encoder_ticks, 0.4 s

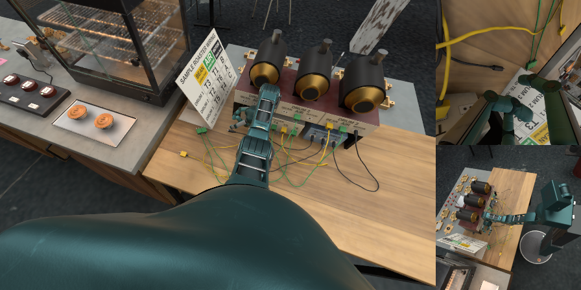R joints -1 45 49 2 -94 -92, 604 109 72, -4 67 -74, -4 74 67, 42, tips 0 29 107, 25 14 153, -26 15 153. Torso joints 749. Base. Head 19 60. Camera 93 22 766, 47 16 -87, 33 -94 0
2040,2564,2601,2071,976,996,42,0,29,107,25,14,153,-26,15,153,749,0,0,2048,2266,2734

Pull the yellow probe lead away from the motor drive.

2040,2562,2623,2071,955,997,42,0,29,106,25,14,152,-26,15,152,723,0,0,2048,2266,2734
